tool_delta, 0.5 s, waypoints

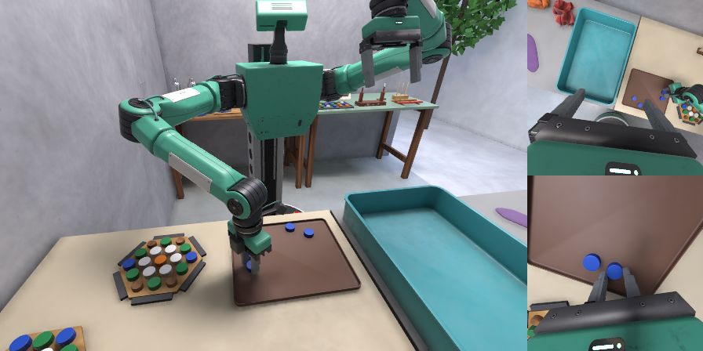R -39 505 428, 0 100 1, 67 0 -75, 29. L 288 83 576, 13 92 -36, -96 3 -27, 110. Base. Camera 1313, 0 50 87, 100 1 0

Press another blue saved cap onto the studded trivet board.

R439466463500500484471 L500500500 B500500500
